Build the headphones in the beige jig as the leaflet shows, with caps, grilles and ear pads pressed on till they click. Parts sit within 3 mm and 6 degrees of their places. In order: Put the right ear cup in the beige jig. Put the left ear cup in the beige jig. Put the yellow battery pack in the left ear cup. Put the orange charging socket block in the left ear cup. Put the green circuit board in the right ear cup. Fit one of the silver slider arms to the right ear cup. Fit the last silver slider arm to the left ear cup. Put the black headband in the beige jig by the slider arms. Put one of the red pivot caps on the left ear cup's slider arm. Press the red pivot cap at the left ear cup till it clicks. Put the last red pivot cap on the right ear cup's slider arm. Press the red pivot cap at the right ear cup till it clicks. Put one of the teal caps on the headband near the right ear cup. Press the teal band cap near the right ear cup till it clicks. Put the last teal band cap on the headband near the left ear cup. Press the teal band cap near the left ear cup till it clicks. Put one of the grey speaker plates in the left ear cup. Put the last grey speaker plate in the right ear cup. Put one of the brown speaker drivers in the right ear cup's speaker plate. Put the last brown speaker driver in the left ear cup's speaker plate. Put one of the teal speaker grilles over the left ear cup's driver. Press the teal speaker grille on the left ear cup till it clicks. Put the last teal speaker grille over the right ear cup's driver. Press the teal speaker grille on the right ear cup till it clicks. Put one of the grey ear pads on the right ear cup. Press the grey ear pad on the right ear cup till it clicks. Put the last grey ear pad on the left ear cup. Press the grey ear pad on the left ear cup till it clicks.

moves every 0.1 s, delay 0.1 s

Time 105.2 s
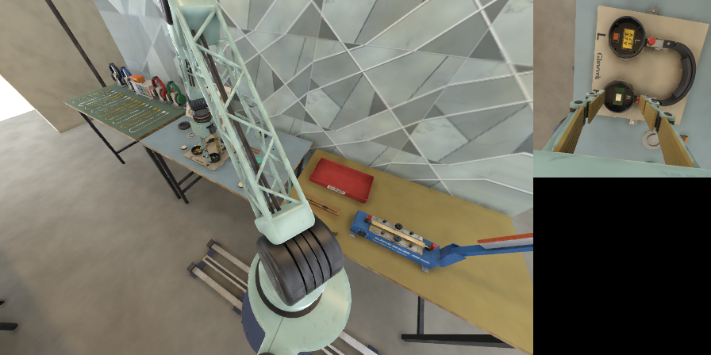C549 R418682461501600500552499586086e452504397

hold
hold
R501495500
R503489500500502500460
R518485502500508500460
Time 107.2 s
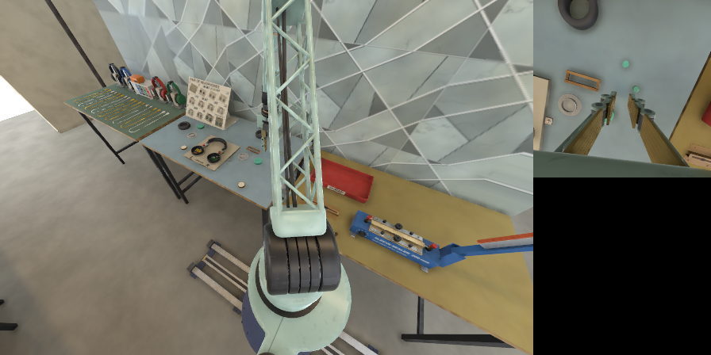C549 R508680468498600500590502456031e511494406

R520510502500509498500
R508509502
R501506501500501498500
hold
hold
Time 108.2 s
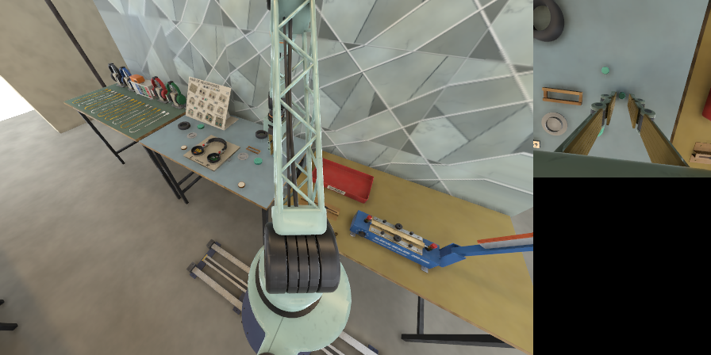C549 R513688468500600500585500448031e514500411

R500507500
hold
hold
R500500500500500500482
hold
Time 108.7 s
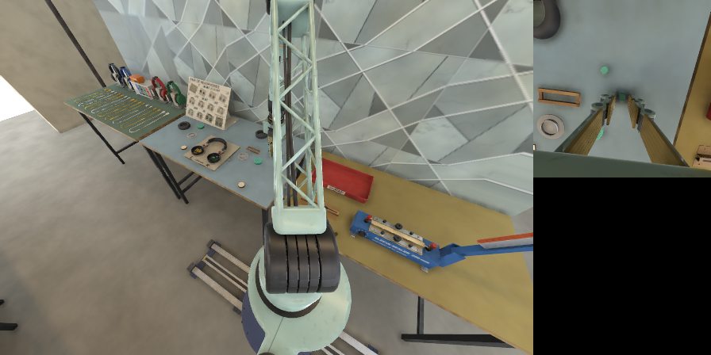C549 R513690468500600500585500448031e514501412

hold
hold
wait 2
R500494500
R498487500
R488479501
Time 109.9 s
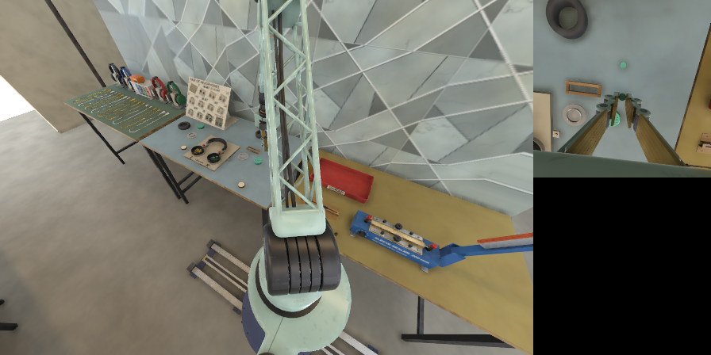C549 R496678470501600500585499448017e500495406

R438494507
R436495507
R436495507
R436496507
R438496506
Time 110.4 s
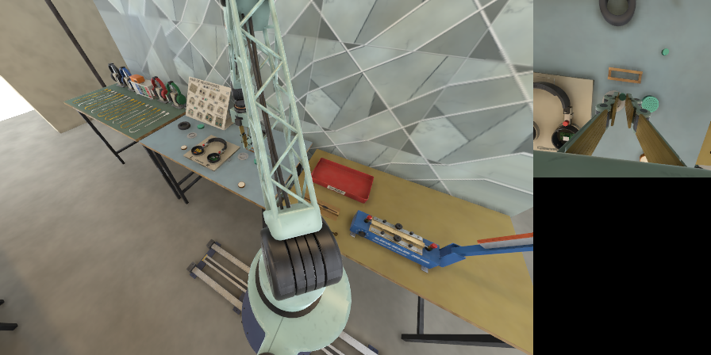C549 R463675474502600499585498448017e479498404

R440497506
R445499506
R450501505
R459505504
R469509504
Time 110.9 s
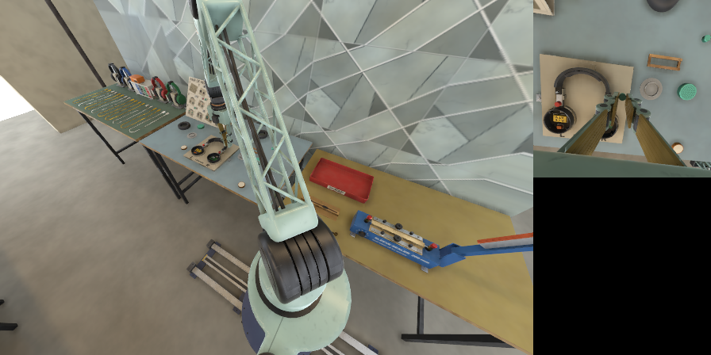C549 R434674477502600499585498448017e463504403

R484511502
R495510501
R501506500
hold
hold
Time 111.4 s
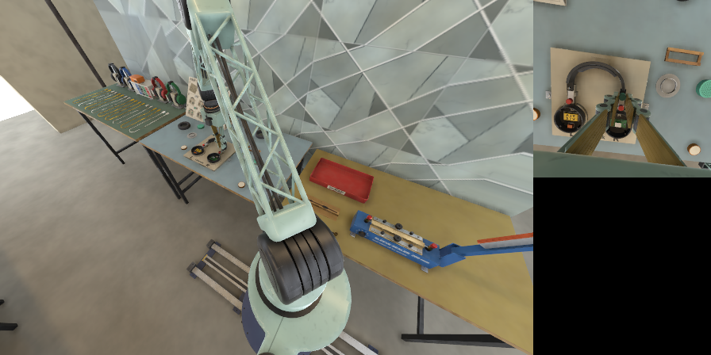C549 R428678477500600500585500448017e461507404

hold
R500504500
R500508499
R500510499
R500508499
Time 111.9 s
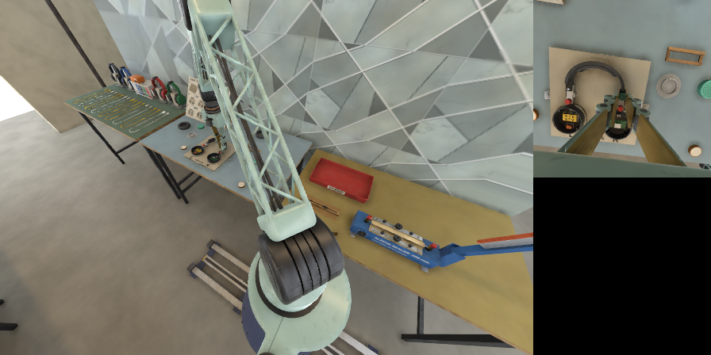C549 R428680477500600500585500448017e460509405

R500505500
hold
hold
R500501500500500500510
R500501500500500500507
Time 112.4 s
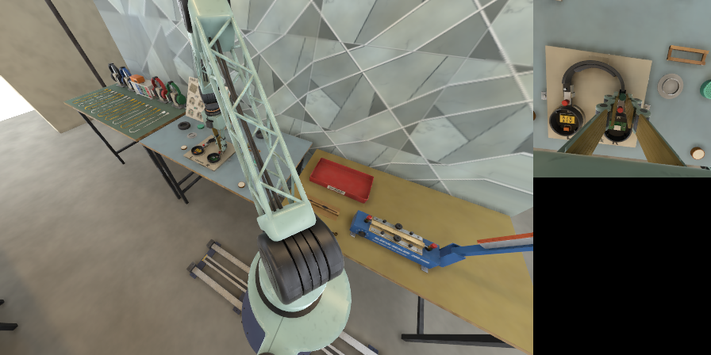C549 R428682477500600500585500448017e460509405

hold
hold
hold
R500497500
R500494500
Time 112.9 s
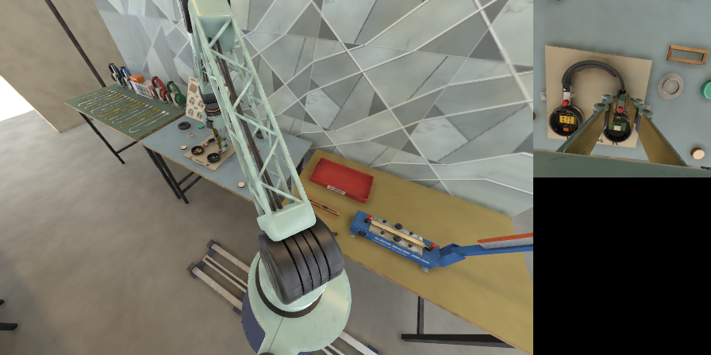C549 R428682477500600500585500448024e460509405

R500492500
R500492501
R500495501
hold
hold
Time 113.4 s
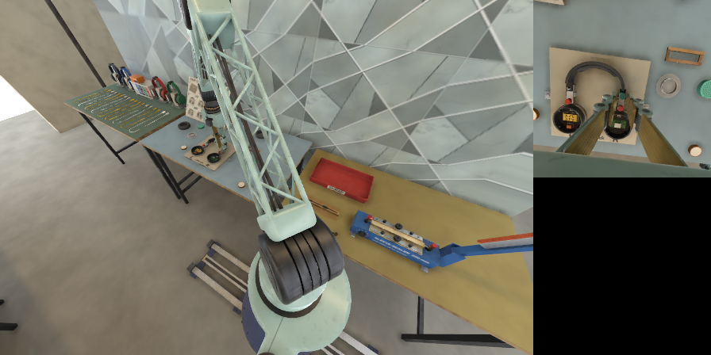C549 R428678477500600500585500448024e461507404

R500500499500500500476
hold
hold
hold
hold
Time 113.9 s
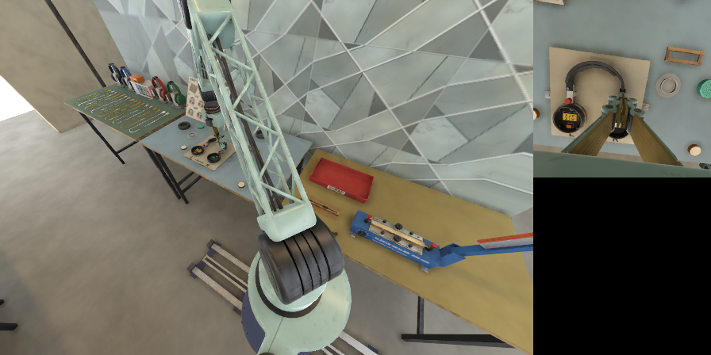C549 R428679477500600500585500448000e461507404

hold
R500501500
R500505500
R500509500
R500512501
R500512500
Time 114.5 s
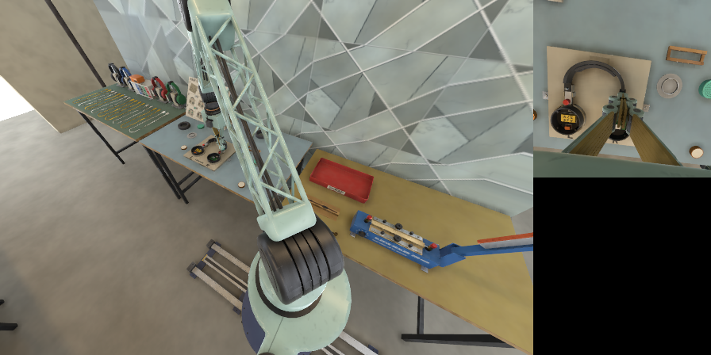C549 R428681477500600500585500448000e460509405

R500514500
R500517500
hold
R500516500
R500511500
R500507500
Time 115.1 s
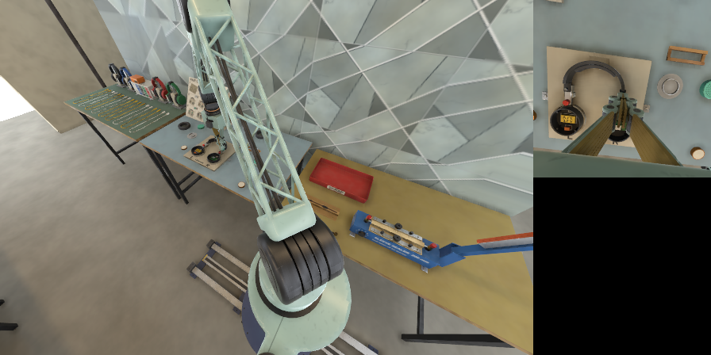C549 R427681477500600500585500448000e460509406

R500504500
R500501500
hold
hold
R500495500
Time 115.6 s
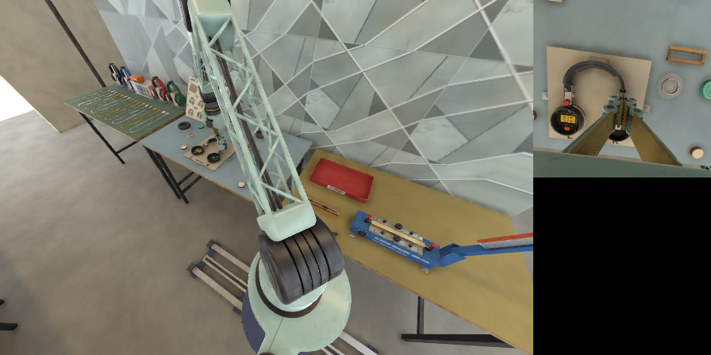C549 R428681477500600500585500448000e460508405

R503488500
R516483502
R533485504500500500531
R549492505
R558497506
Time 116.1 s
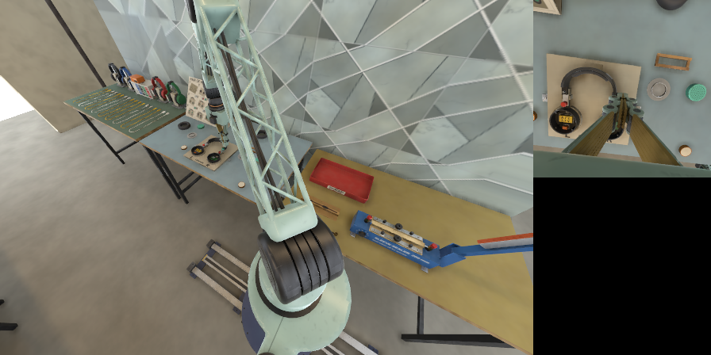C549 R440675478500600500585500448002e469502404

R563501507
R566503506
R567504507
R567504507
R566504507
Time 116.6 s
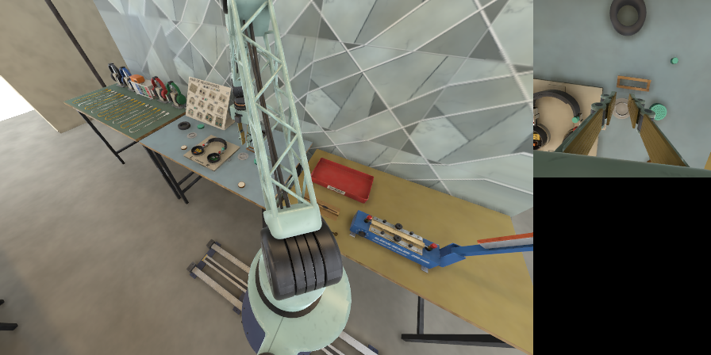C549 R474676482499600500585501448031e490500408

R564504507
R560506506
R555507506
R545509505
R534510504
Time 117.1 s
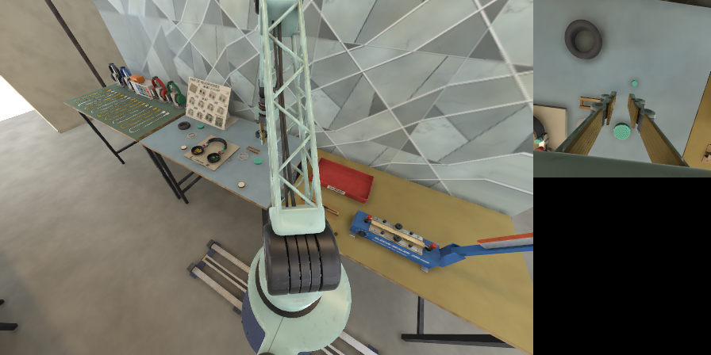C549 R504679485498600500585501448031e509502412

R520512502
R508510501
R502506500
hold
hold
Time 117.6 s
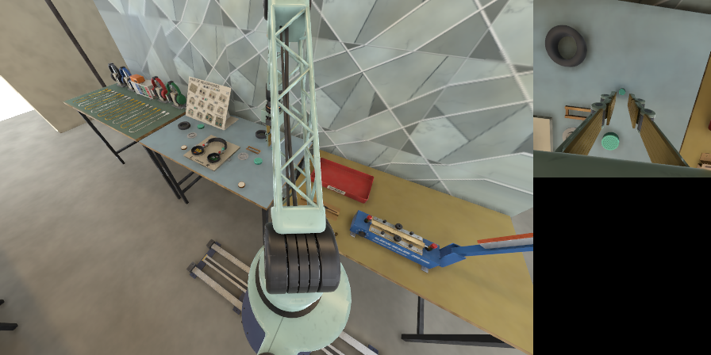C549 R509683486500600500585500448031e512504414

hold
R500504502
R501507503
R501513504
R501515504
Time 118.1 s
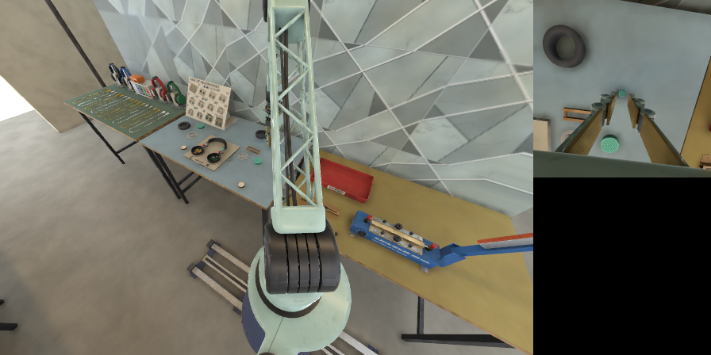C549 R509686487500600500585500448031e512507416

R501513503
R501508501
R500503500
hold
hold
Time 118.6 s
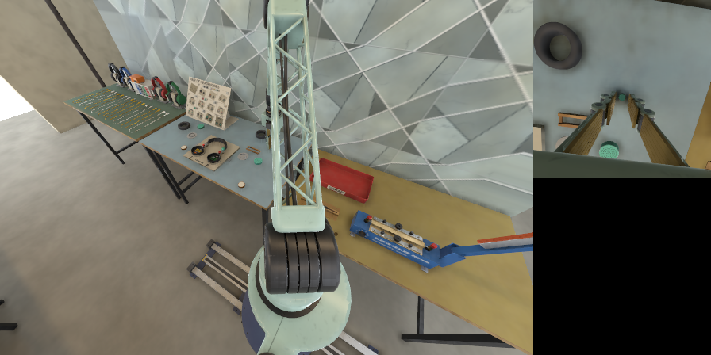C549 R510690487500600500585500448031e512510418

R500500499500500500483
hold
R500500500
hold
hold
hold
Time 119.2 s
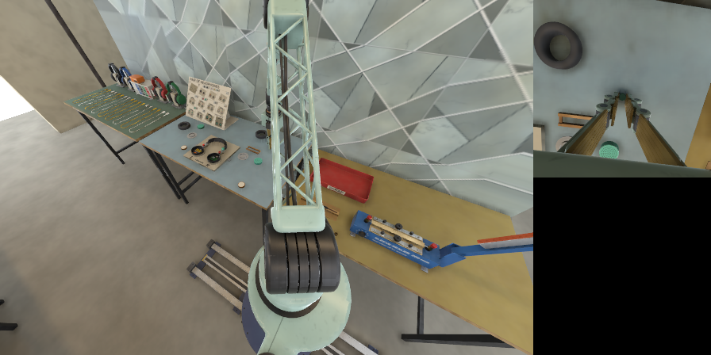C549 R510690487500600500585500448017e512510418

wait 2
R499493500
R496486500
R483480501
R467480503
R452483504
R444488504
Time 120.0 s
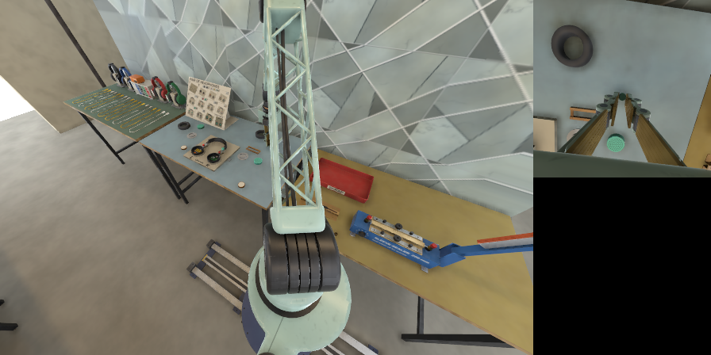C549 R500682488500600500585500448017e504505414

R438493504
R434494504
R431494505
R430495505
R430495505
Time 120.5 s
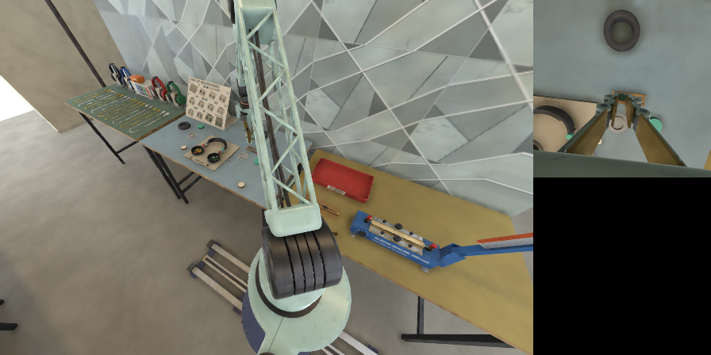C549 R467678490501600500585499448017e482507412

R430495505
R430494505
R431495505
R432495505
R434496505
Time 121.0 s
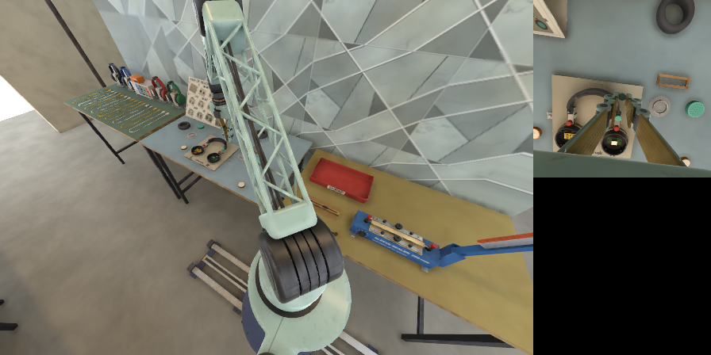C549 R430674493502600499585498448017e461515410

R438498505
R443500505
R454505504
R464508503
R479511502
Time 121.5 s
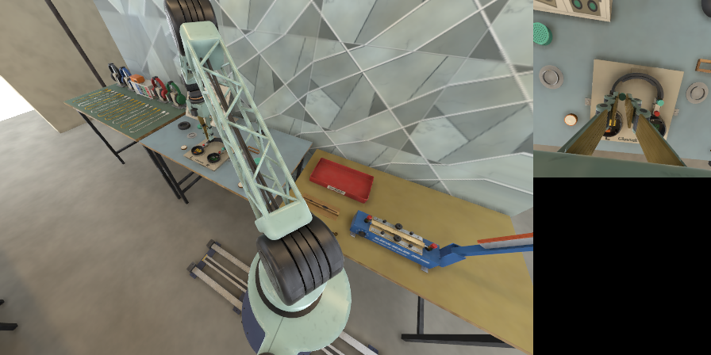C549 R401675495502600499585498448017e446526409

R493511501
R501508501
hold
hold
hold
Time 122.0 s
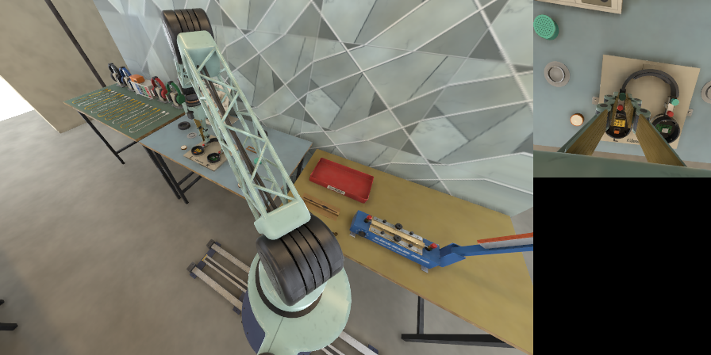C549 R398678495501600500585499448017e445528410

R500504500
R500508499
R500510499
R500507500
R500503500
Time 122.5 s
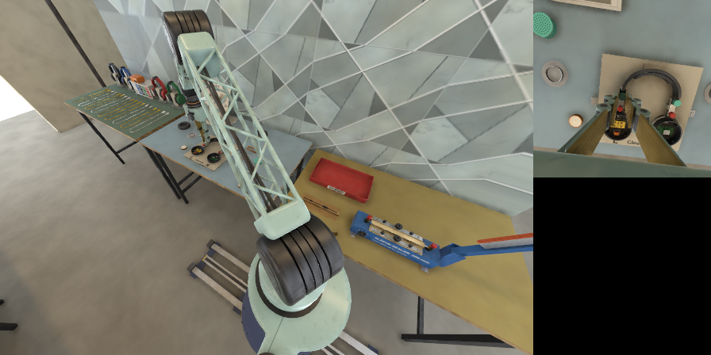C549 R398681495500600500585500448017e445530410

hold
R500501500
hold
R500501500500500500507
hold
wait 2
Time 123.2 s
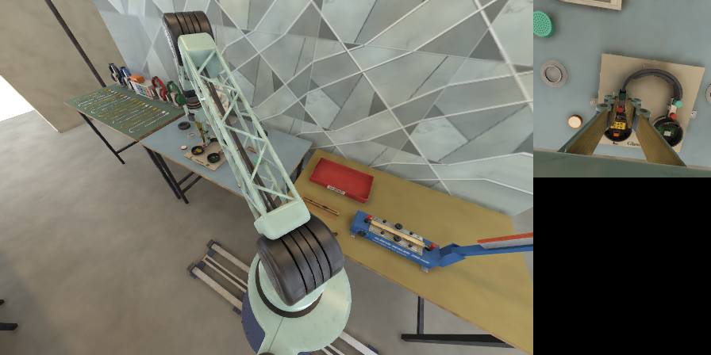C549 R398682495500600500585500448020e445530410

hold
R500496500
R500493500
R500491501
R500493501
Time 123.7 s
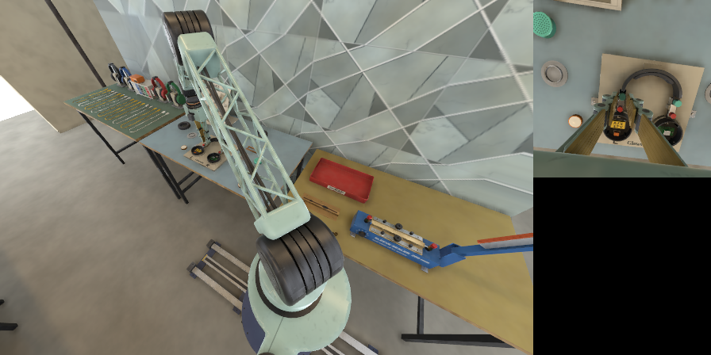C549 R398680495500600500585500448024e445528410

R501496500
hold
R500500500
hold
R500500500500500500476
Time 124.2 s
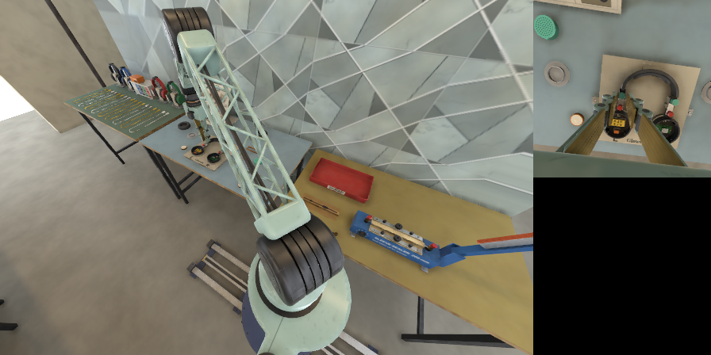C549 R398678495500600500585500448024e445528410

R500500500
hold
hold
hold
hold
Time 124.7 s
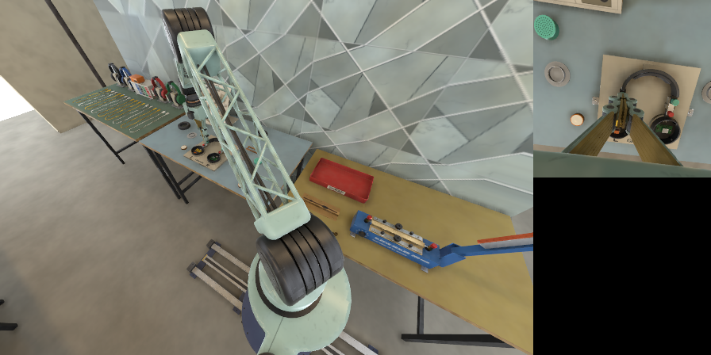C549 R398678495500600500585500448000e445528410

R500502500
R500506500
R500510500
R500513500
R500512500
R500515500
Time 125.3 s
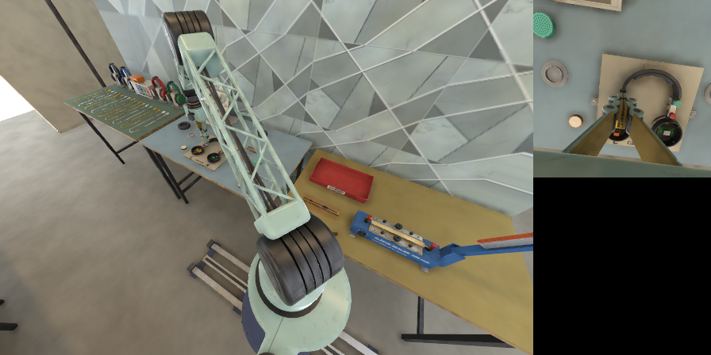C549 R397681496500600500585500448000e444529411

R500517500
hold
R500514500
R500510500
R500506500
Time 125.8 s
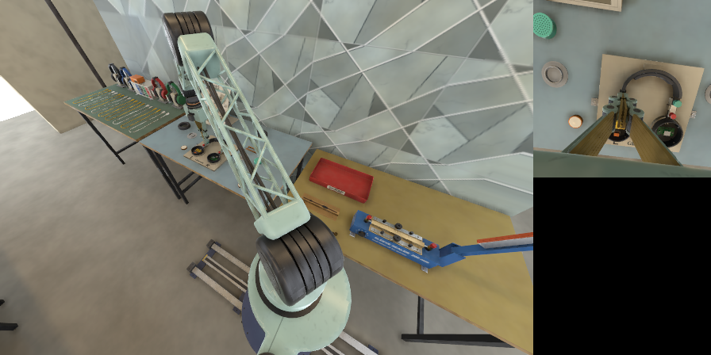C549 R397681496500600500585500448000e444529411

R500503500
R500501500
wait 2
R500497500
R500493500
R500487500
